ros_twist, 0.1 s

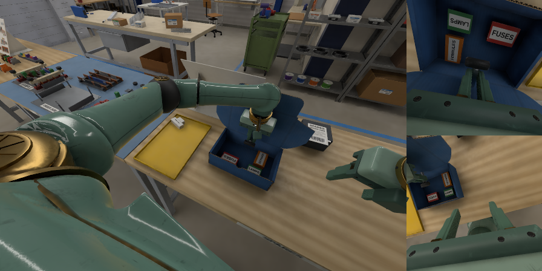R 407 -116 1121, 34 14 -93, 5 -99 -13, 60. L 556 132 964, 13 2 -99, -11 99 0, 12. Base. Head 36 48. Camera 113 47 1425, 54 40 -74, 59 -81 0

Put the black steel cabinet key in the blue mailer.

right_twist: {linear: {x: 0.000, y: 0.000, z: 0.000}, angular: {x: 0.00, y: 0.00, z: 0.00}}
right_gripper: {position: 0.060}
left_twist: {linear: {x: 0.000, y: 0.001, z: -0.037}, angular: {x: 0.00, y: 0.00, z: 0.00}}
left_gripper: {position: 0.000}
cmd_vel: {linear: {x: 0.000, y: 0.000}, angular: {z: 0.00}}
head: {pan: 0.00, tilt: 0.00}
